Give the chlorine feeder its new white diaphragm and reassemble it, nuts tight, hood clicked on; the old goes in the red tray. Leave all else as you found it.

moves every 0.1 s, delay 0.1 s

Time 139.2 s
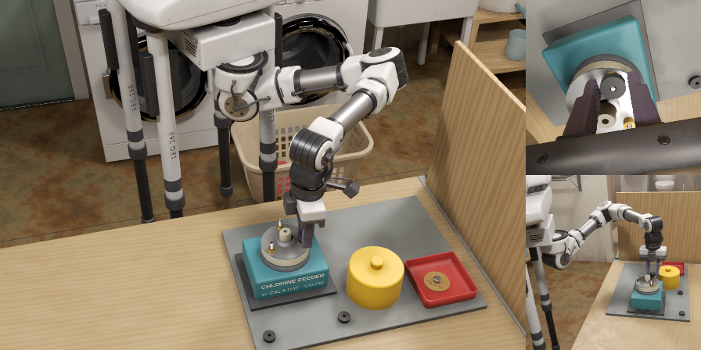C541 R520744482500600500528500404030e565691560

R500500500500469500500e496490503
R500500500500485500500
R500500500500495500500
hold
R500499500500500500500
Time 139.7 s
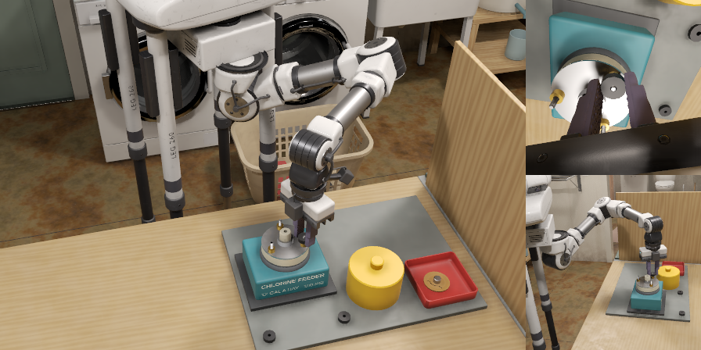C541 R520744482500600500563500422024e563686561

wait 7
R500498500500523500500
R500498500499546500500
R500498500499555500500e508523494
R500498500499555500500
R500499500499555500500
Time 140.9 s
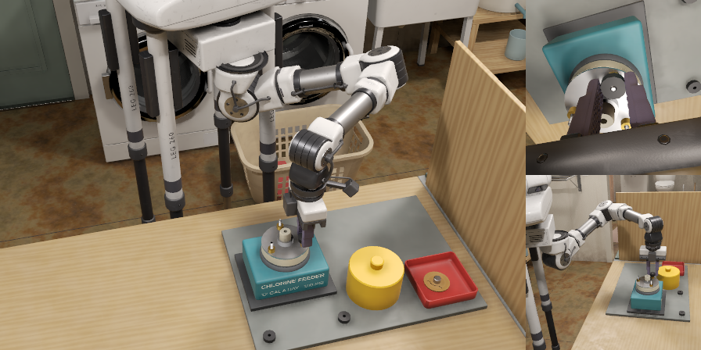C541 R520744482500600501514500401024e565692560

R500499500499555500500
R500499500499555501500
R500499500499555501500
R500499500499555501500e501506499
R500499500499555501500
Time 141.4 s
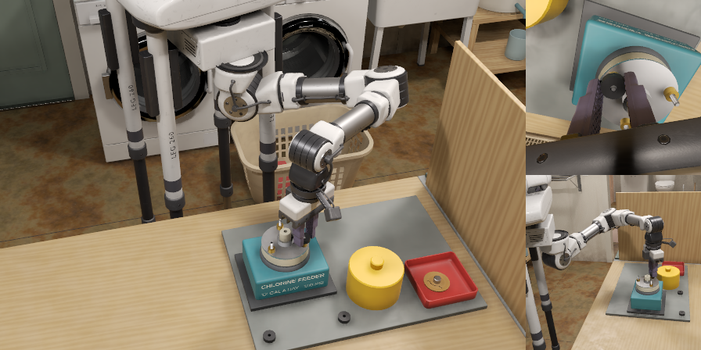C541 R520744482500600501422501438024e568701557

R500499500498556501500e501500503
R500499501498556501500e500497503
R500499501499555501500
R501499501500555500500e500499501
R501499501500555500500
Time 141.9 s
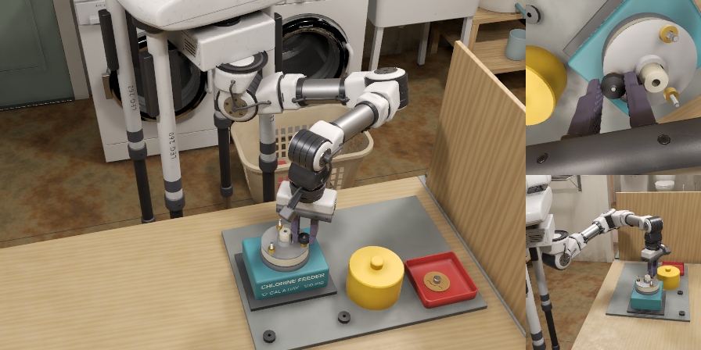C541 R520744482500600500407500536024e568703557

R501499500500555500500e501503500
R501499500499555500500e500496502
R501499500499555501500
R501499500500555500500e499495501
R501499500499555500500
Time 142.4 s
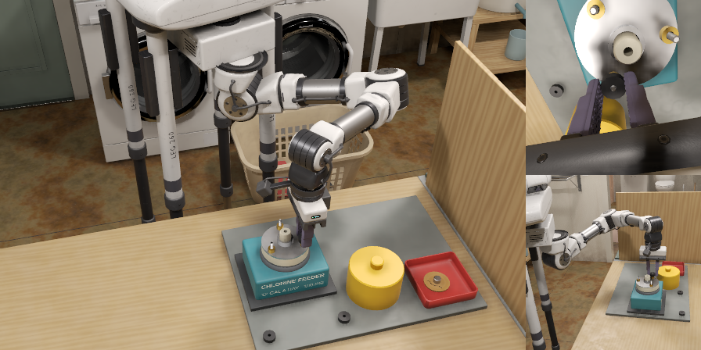C541 R520744482499600500483500599024e568703557

R501499500499555500500e500501500
R501499500499556500500e499495501
R501499500499556500500
R501499500498555500500e500500501
R501499499498555500500e500497502
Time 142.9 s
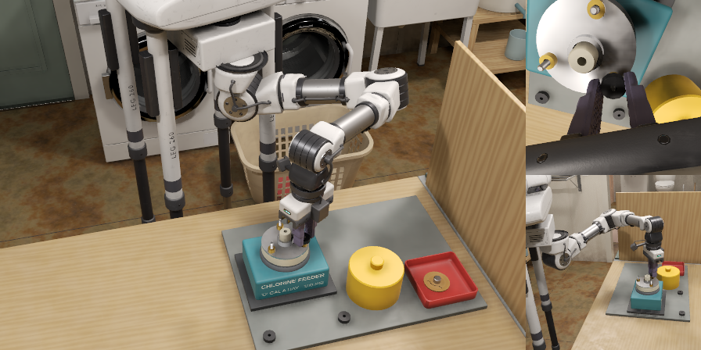C541 R520744482499600501577500564024e568703557

R501499499498555500500
R501499499499555500500
R501499499499552501510
R500499499499532501506
R500499499499511500500
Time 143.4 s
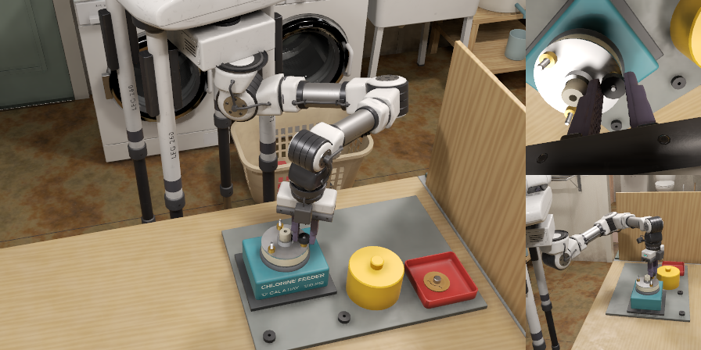C541 R520744482500600501595500469024e568707555

hold
R500499500
hold
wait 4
R500501500
hold
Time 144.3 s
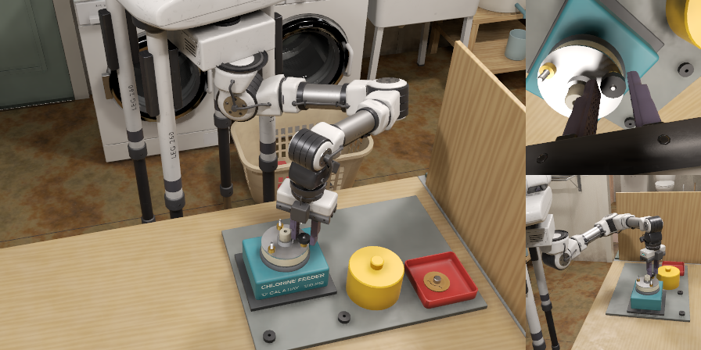C541 R520744482500600500591500460030e568707555

hold
hold
R500500500500477500500
R500500500501454500500
R500500500501446500500
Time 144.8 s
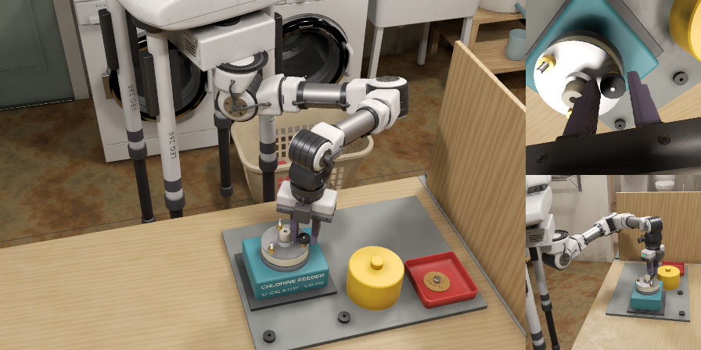C541 R520744482500600500598500482030e568707556

R500500500500445500500
R500500500500445500500e497480507
R500499500500445500500
R500499500501445500500
R500500500501445501500
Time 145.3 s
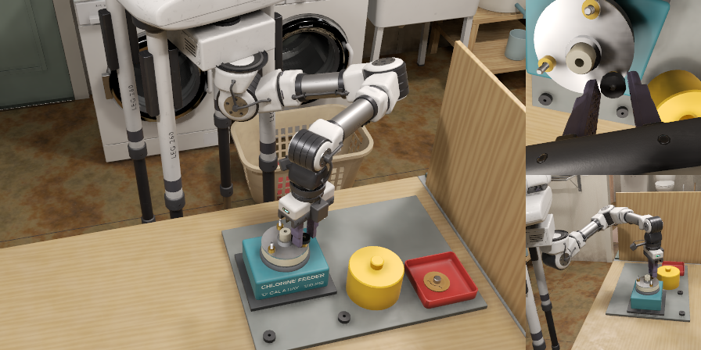C541 R520744482500600500566500575030e567697559

R500500500500445500500e497490504
R500500500500445500500e499496502
R500500500501444500500e501502500
R501500500501444500500e501501500
R500500500500445500500e499497501
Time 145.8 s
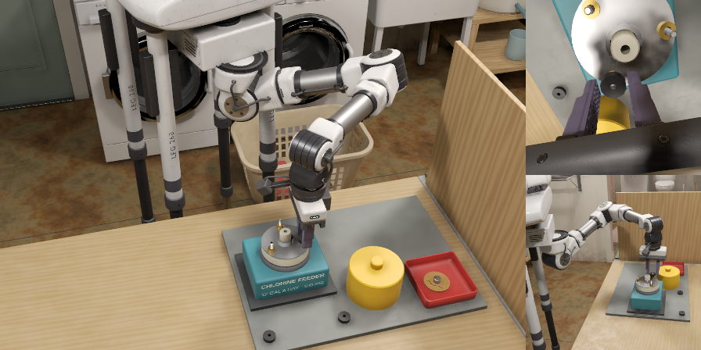C541 R520744482500600501468499595030e566692560

R500500500500445500500e500500501
R500500500501445500500e500500500
R500500500501445500500e501503499
R500500500500445500500
R500500500500445500500e500501500
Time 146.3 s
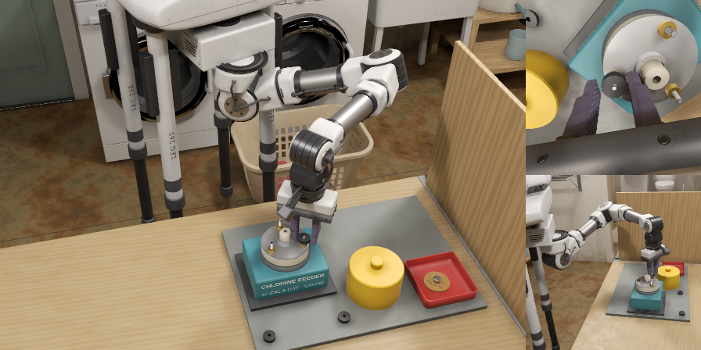C541 R520744482500600500402499522030e566692560

R500499500501445500500e500500500
R500500500501445500500e501504498
R500500500501444500500e500499500
R499501500500444500500e500499501
R500500500501445499500e499498500
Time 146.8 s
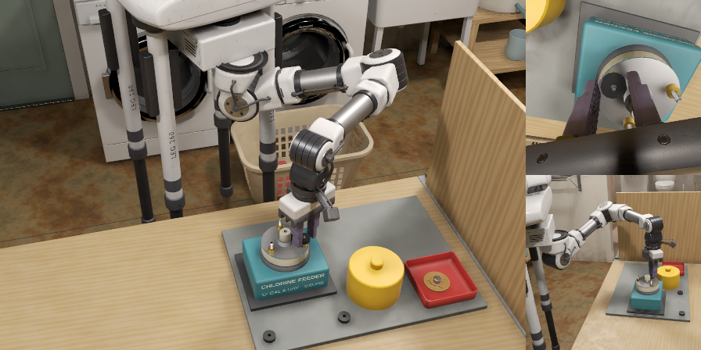C541 R520744482499600500432500427030e566692560

R500500500501445500500e500502499
R500500500500445500500e500501500
R500500500500445500500
R500500500501448500500e498494501
R500500500501453500480e500501499
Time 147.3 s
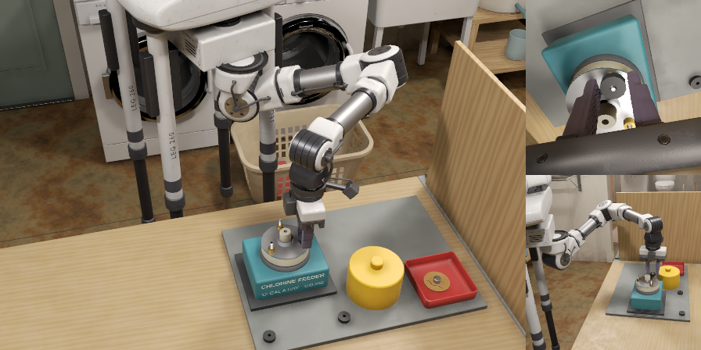C541 R520744482500600500528500404030e565690561

R500500500500469500500
R500499500500485500500
hold
R500500500500499500500
hold
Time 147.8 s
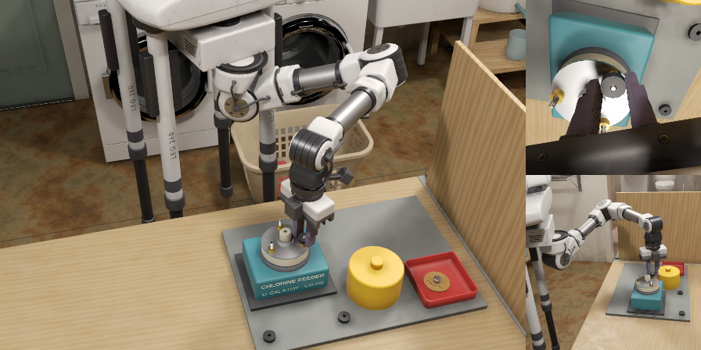C541 R520744482500600500563500422025e565690561

hold
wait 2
R500501500500523500500
R500501500500546500500e506519495
R500501500499554500500
R500501500499555500500
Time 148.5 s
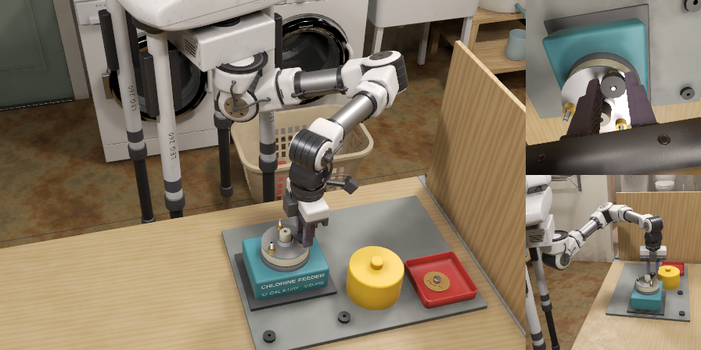C541 R520744482500600500524500403025e566693560

R500501500499556500500
R500501500499556500500e505522495
R500501500499556500500e503511498
R500501500499556501500e501501501
R500501500499555501500
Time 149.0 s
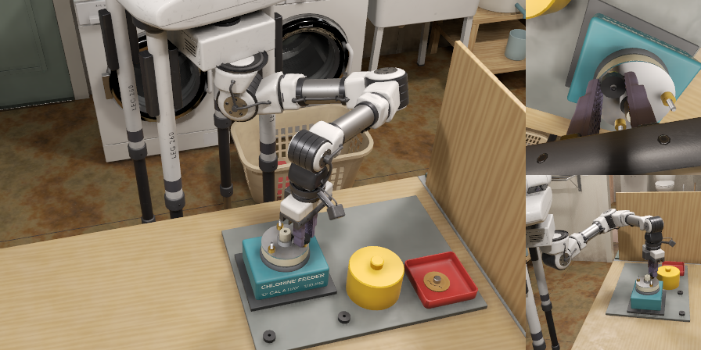C541 R520744482500600501429501430025e567702557

R500501500499555501500e501502502
R500501500499556501500e501502502
R500501500499555501500e502505502
R500501500499555501500e501501502
R500501500499555501500
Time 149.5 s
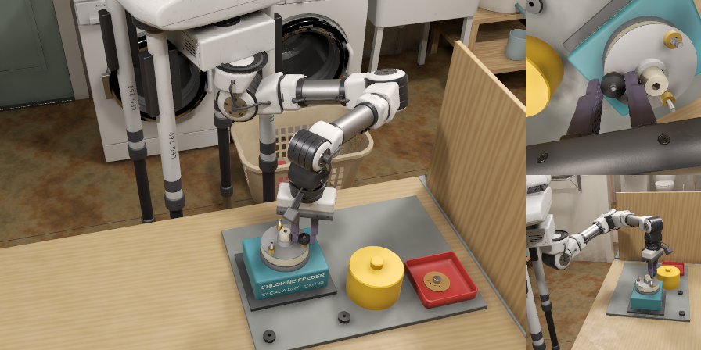C541 R520744482501600500403501526025e568702557

R500501500500556501500e501501501
R501501500500556501500e500497502
R501501500500555500500e500499501
R501501500500555500500e500498501
R500501500500555500500
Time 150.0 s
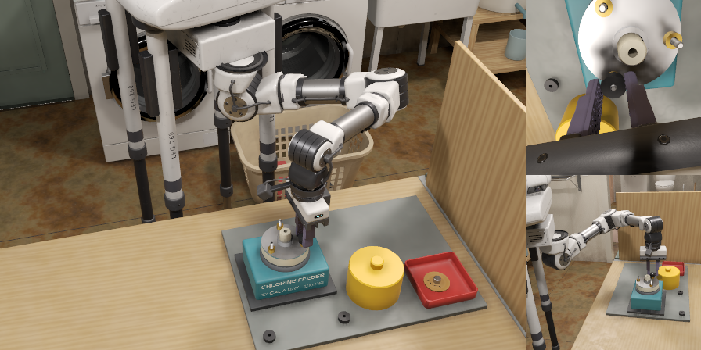C541 R520744482500600500473500596025e568702557

R500501500499555500500e500501500
R501501500499555500500e500498502
R501501500499555500500
R501501500499556500500e500500501
R500501500499556501500e500498502
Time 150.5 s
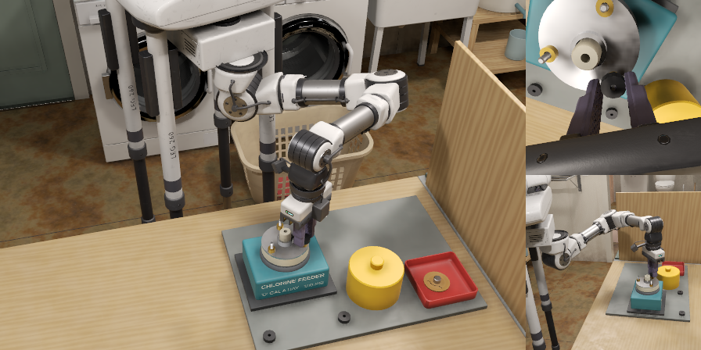C541 R520744482500600501569499572025e568703557

R500501500499555501500e501504500
R500501500499555501500e501500502
R500501500499555501500
R500501500499552501510
R500501500500533501505
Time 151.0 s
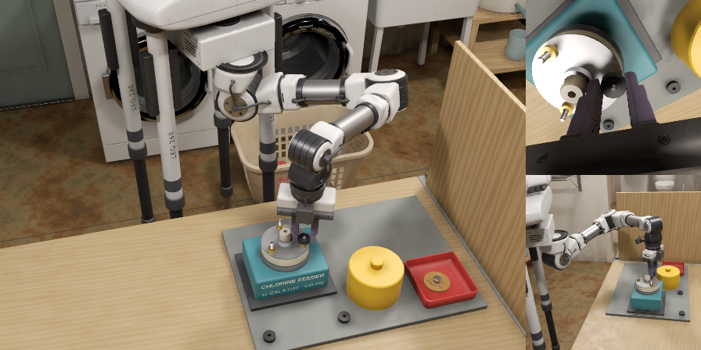C541 R520744482500600500597500478025e568703557

hold
hold
hold
hold
hold
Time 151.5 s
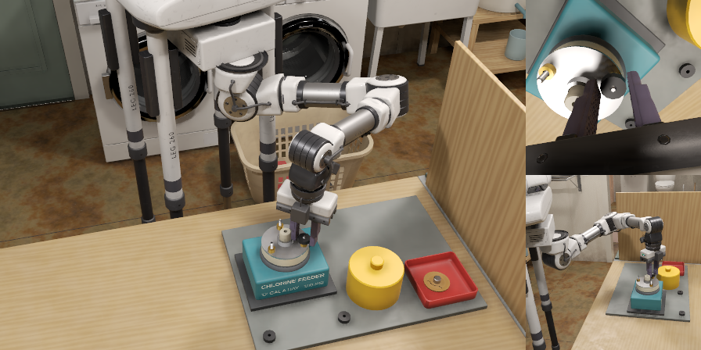C541 R520745482500600501591501460030e568706556

hold
R500500500500477500500
R500500500500455500500
R500499500500446500500e497481506
R500499500501445500500
R501500500501445500500
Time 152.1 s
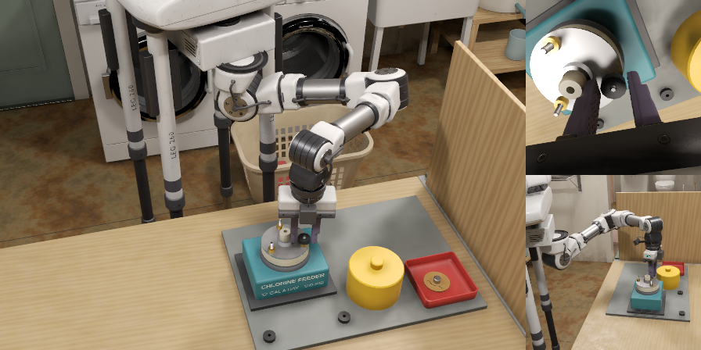C541 R520745482500600500599500512030e568701558

R500500500500445500500
R500500500500445500500
R500500500501445500500e498492502
R500500500501445500500
R500500500501446500500e500500500
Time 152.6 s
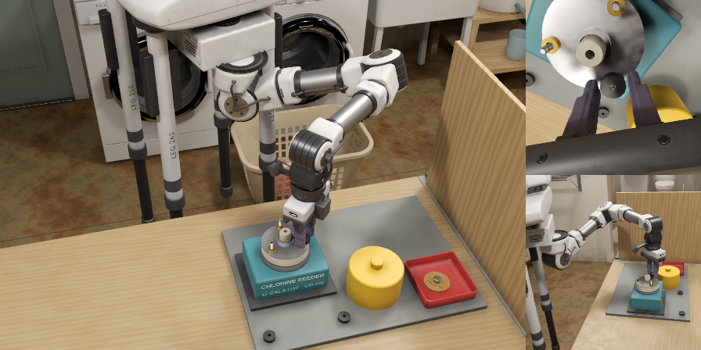C541 R520744482500600500540500591030e566693560

R500500500500446500500e501503500
R500500500500445500500e501503500
R500500500501445500500e500500500
R500500500501446500500e499497501
R500500500500448500500e501501501
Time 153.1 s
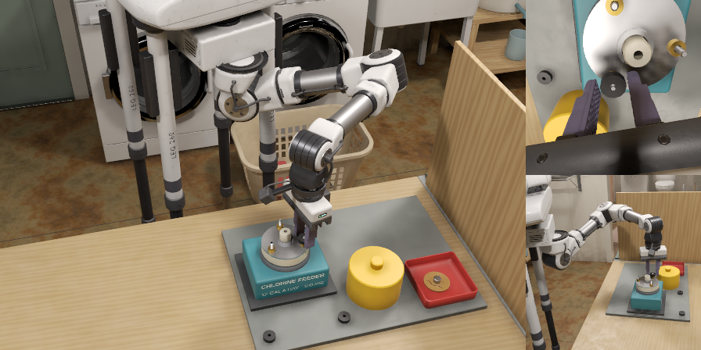C541 R520744482500600500443500582030e566692560

R500500500500453500480
R500500500500469500500
R500500500500485500500
R500500500500495500500
hold
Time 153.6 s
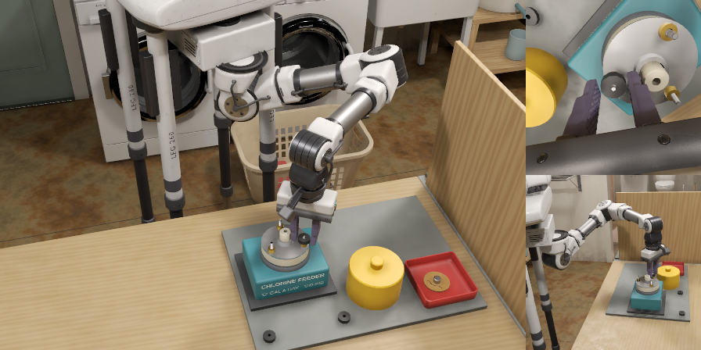C541 R520745482500600500404500527030e565690561

hold
hold
hold
R500500500500523500500
R500500500500546500500
R500500500499554500500
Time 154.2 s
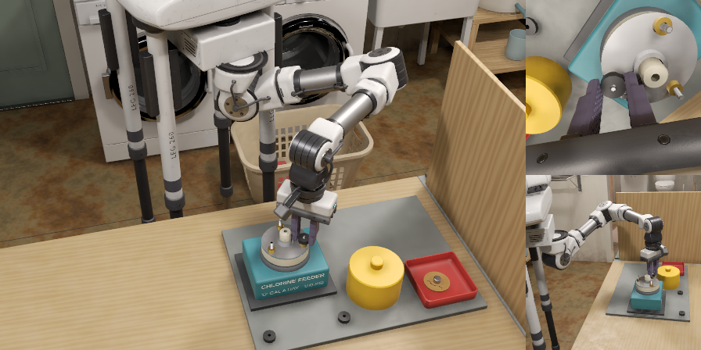C541 R520745482500600500412500548024e565691560

R500500500499554500500
R500500500499555500500
R500500500499554500500
R500500500499548500500
R500500500499543500500e501502501
